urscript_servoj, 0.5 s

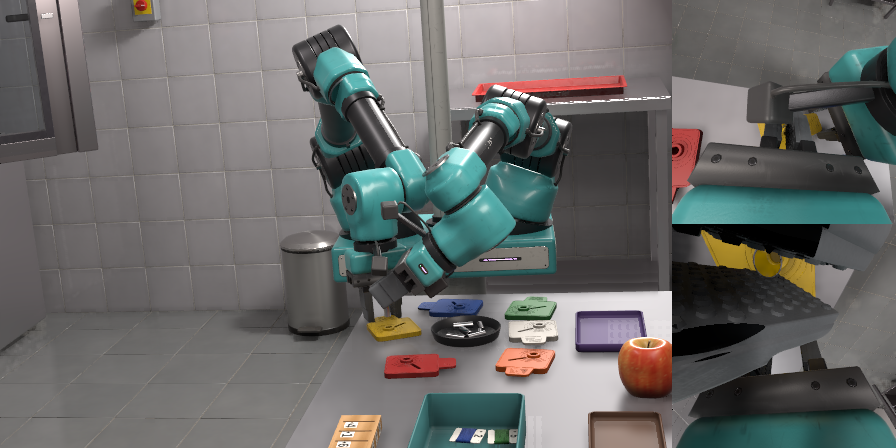R joints -17 58 77 -25 50 13, 751 -57 14, 7 3 -100, 35 -94 -1, 33. L joints -11 74 32 37 72 86, 827 -43 67, -3 -82 -57, -100 5 -3, 9. Camera 2463 173 572, -96 -16 -23, -15 99 -8
servoj([-0.3012, 1.0182, 1.3353, -0.4329, 0.8640, 0.2289]) # right
rq_move(164) # right
servoj([-0.1923, 1.2832, 0.5658, 0.6453, 1.2607, 1.5094]) # left
rq_move(230) # left

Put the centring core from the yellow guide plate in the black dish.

rq_move(255) # right
servoj([-0.1258, 1.2276, 0.6372, 0.6555, 1.1938, 1.5240]) # left
rq_move(237) # left
